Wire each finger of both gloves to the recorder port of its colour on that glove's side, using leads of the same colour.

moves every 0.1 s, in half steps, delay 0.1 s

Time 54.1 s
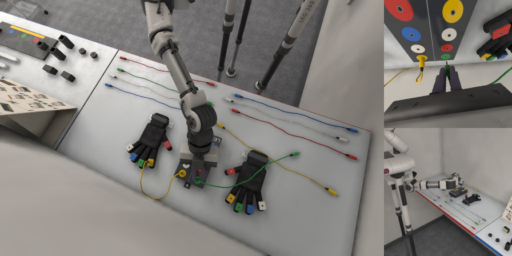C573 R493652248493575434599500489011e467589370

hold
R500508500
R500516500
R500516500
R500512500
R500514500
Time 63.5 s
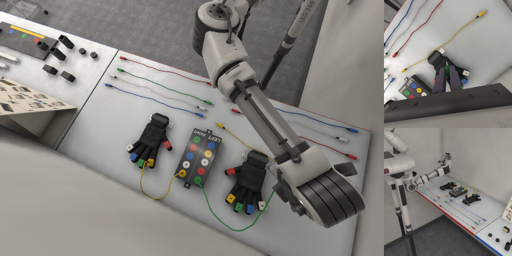C573 R550627249516598512559500419011e507576325

R416454439483480521500e533476488
R420466439478480525500e525478491
R435490444474482526500
R451510453472484528500
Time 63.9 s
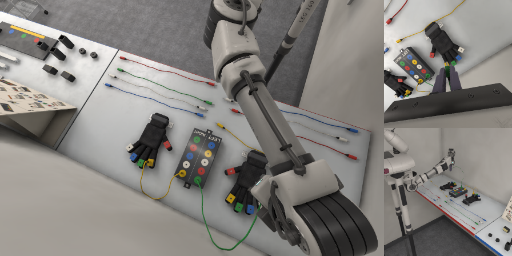C573 R533617236501600501569500428011e513571323

R470532462470488526500
R484546471470490526500
R495558476470492526500
R503562480468494526500e477498515
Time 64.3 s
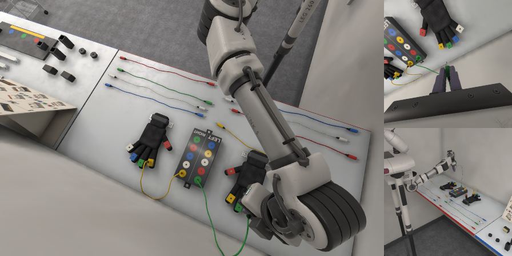C573 R526622228483597481575500434011e509571325

R505568484468494526500e481500513
R507572490468492524500e483506509
R506582498471488522500e482516507
R505586508475486518500e482520505
